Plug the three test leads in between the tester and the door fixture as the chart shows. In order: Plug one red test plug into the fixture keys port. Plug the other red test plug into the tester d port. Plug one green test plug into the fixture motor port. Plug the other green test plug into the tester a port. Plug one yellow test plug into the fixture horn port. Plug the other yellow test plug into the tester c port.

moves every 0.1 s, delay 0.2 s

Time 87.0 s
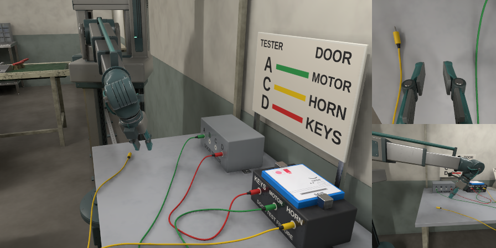C520 R469598476513586549599493487028e454545471

R480511521500492504500
R490507510
hold
R499501501
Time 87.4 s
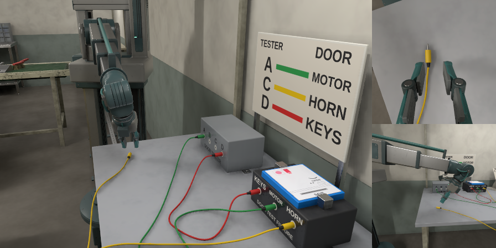C520 R457602488500587550600499501028e450548483

hold
hold
R498508506500501500500
R496516511500502500500
R496524512500503500500
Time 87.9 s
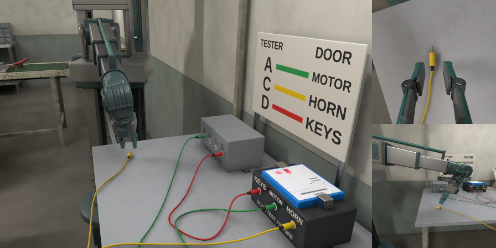C520 R456603489498587550600500503028e450549484

R497526509
R498523504
R499518502
R500510500
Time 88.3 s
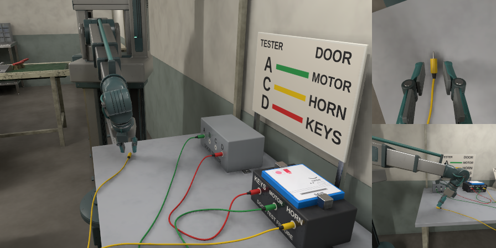C520 R455609492500587550600500500028e448554487

hold
hold
R500501500500500500472
hold
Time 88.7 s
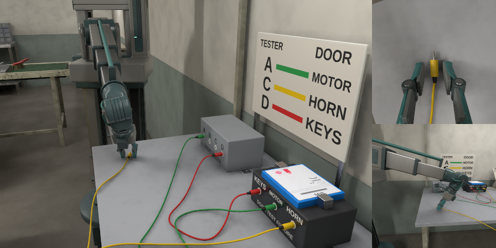C520 R455614493500587550600500500028e448558487

hold
hold
hold
hold
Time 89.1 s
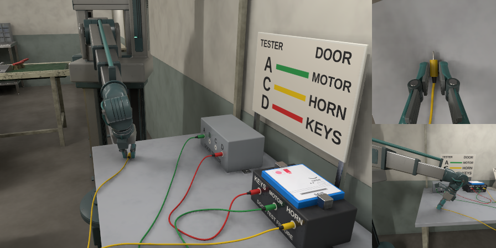C520 R455614493500587550600500500012e448558487

hold
hold
R500489500500503500500
R502477500500506500500
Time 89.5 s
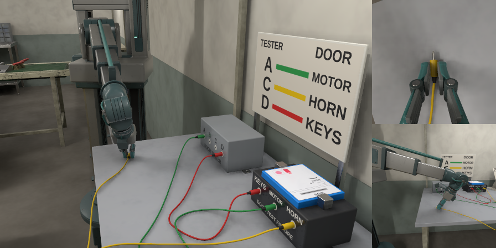C520 R455614493500587550600500500011e448558487

R512467499500512498500
R523466498500516496500
R533472496500520494500
R537478495499522493500
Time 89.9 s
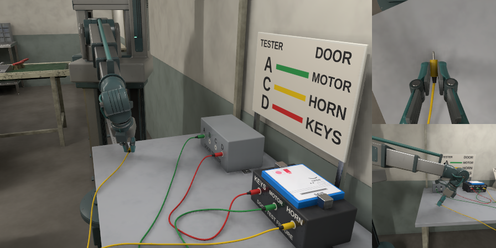C520 R457607492505587549600499492011e447553488

R539484494498523492500
R539488495498524492500
R540491494497524492500
R540493494497524493500
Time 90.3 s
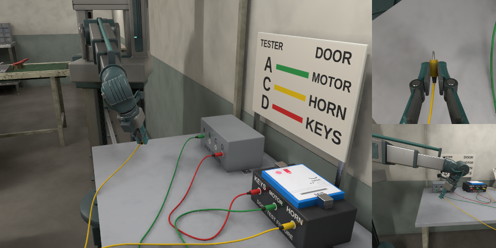C520 R469599490523586545594492467011e448546488

R540495494496523493500
R539496495496523493500
R539498495495523493500
R539500494495524494500
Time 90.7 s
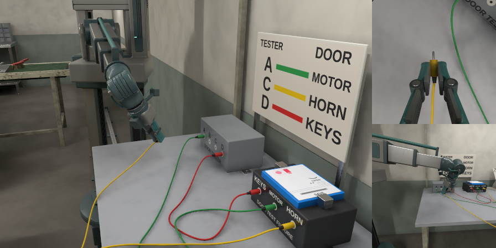C520 R483597488541585533581483443011e451544492

R539503494495524495500
R540504494494523495500
R539507494494523495500
R540508494493523495500
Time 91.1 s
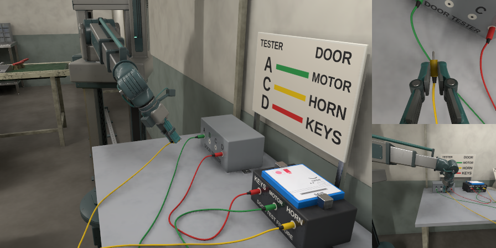C520 R496597486553584515561475425011e456545499

R539511495493522496500
R536513496494520497500
R529512498495515498500
R521511500497510499500
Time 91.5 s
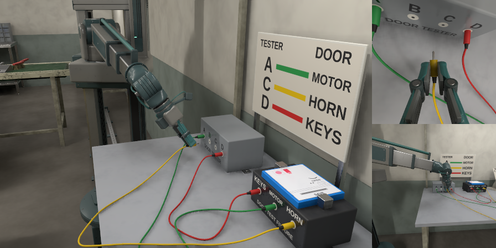C520 R509600484558581494538466414011e464548508

R512507501
hold
hold
hold
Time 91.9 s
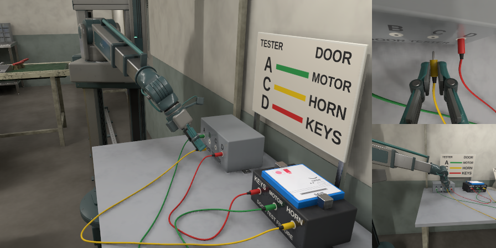C520 R516603484558580485528463411011e471552513

hold
R502500500
R504500501
R506500502
R507499502
R507499502
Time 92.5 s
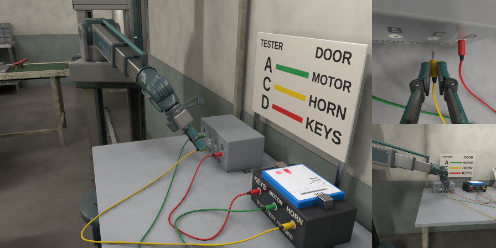C520 R517603484558580485528463411011e472552513

R507499502
R507500502
R507500502
R507500502
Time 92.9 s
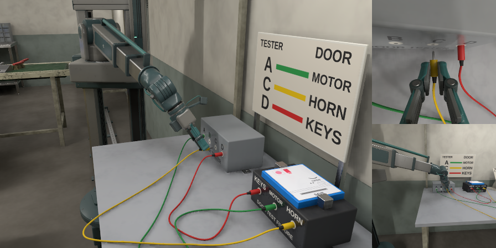C520 R519603484558580485528463411011e474552514

R507500503
R507500503
R506500503
R507500502
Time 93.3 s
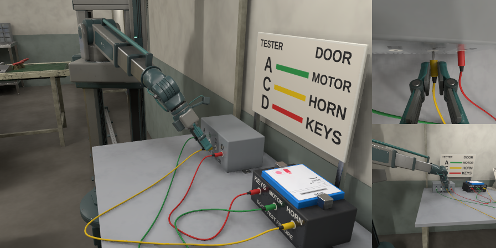C520 R522603485558580485528463411011e476552514

R508500503
R509500503
R509500503
R510500503
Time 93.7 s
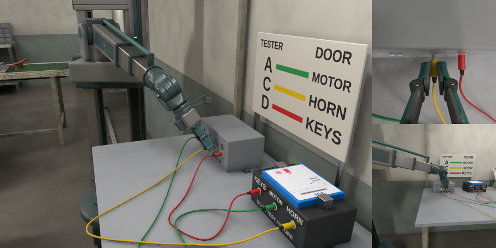C520 R523603486557580484528463411011e478552515

R511500503
R511500503
hold
hold
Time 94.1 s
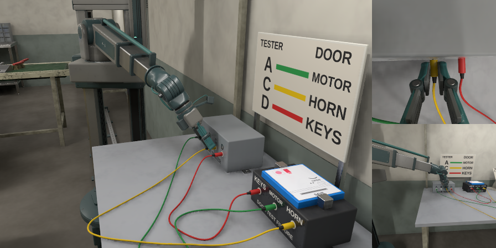C520 R525603486557581484528463411011e479551515

R502500500
R498500499
R497500499
hold
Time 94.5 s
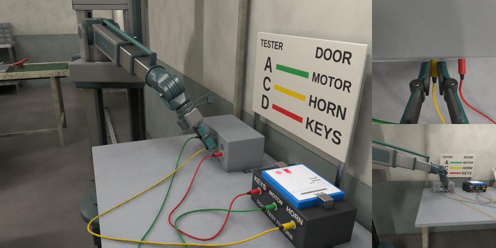C520 R525603486556581484528463411011e479551516

hold
R499500500500500500517
hold
hold
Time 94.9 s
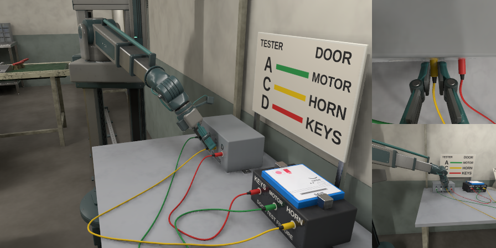C520 R525603486558580485528463411011e478552515

R499500500
R499499500
R495491502
R490482504500500500540
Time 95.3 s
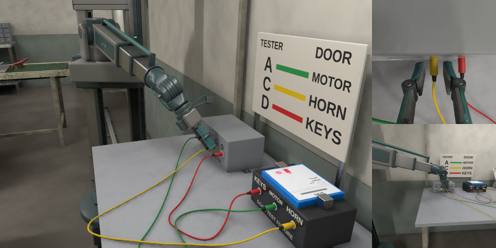C520 R524603486558580484528463411028e478552515

R481469508500500500540
R475460511500500500540
R474453514500500500540
R477452515500500500540
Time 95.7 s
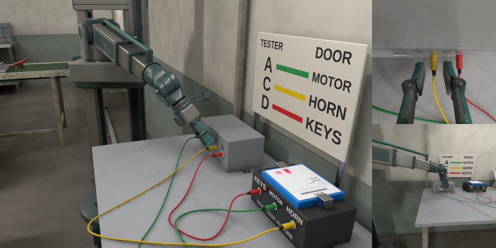C520 R521598487558580484528463411029e475547516

R485458512500500500540
R492468509500500500533
R497481504
hold
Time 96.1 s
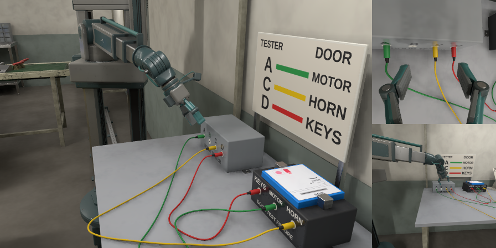C520 R513582492558580484528463411077e468534522

hold
hold
hold
hold
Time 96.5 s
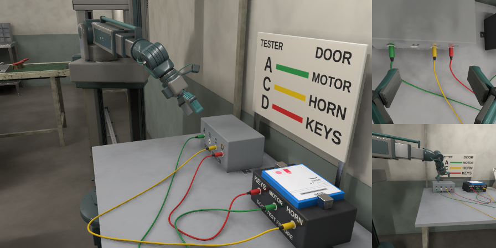C520 R513578493558580484528463411096e467530523

hold
hold
hold
hold
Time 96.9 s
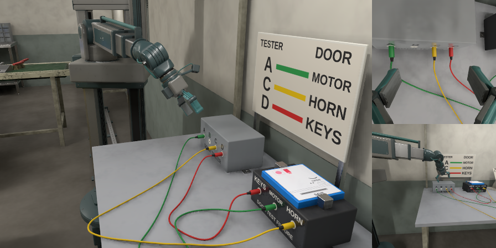C520 R513578493558580484528463411096e467530523

hold
hold
hold
hold
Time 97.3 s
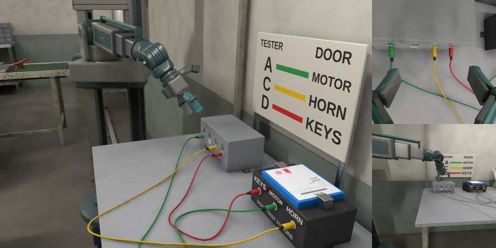C520 R513578493558580484528463411096e467530523

done
